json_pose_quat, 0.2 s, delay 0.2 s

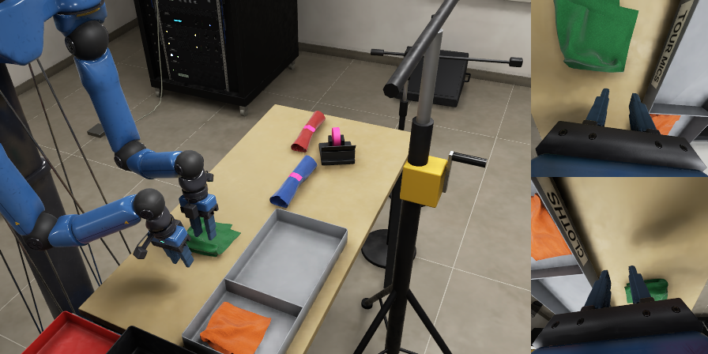R 474 -22 114, 13 19 -97, -99 1 -13, 33. L 475 92 115, 12 -8 -99, 99 -1 12, 37. Base. Camera 1206 -812 1165, -40 69 -60, 89 46 -6
{"right": {"position": [0.474, -0.022, 0.114], "rotation": [0.112, -0.702, 0.703, 0.022], "gripper": 0.033}, "left": {"position": [0.475, 0.092, 0.115], "rotation": [0.069, 0.711, 0.699, 0.016], "gripper": 0.037}, "base": [0.000, 0.000, 0.000]}

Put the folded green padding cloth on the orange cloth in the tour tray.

{"right": {"position": [0.444, 0.015, 0.102], "rotation": [0.101, -0.702, 0.704, 0.021]}, "left": {"position": [0.446, 0.126, 0.103], "rotation": [0.056, 0.712, 0.700, 0.001]}}
